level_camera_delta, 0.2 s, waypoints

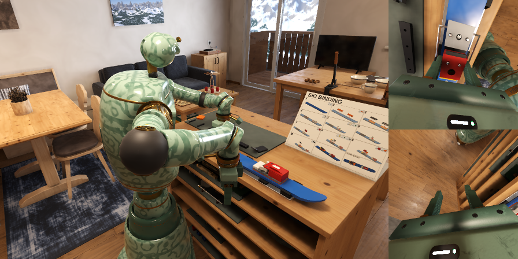R 83 524 590, 0 100 0, 3 0 100, 54. L 121 577 1031, 0 100 0, -78 0 -63, 50. Base. Camera 653, -2 44 90, 100 4 0

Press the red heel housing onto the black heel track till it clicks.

R500500500 L500506501500500501490 B500500500
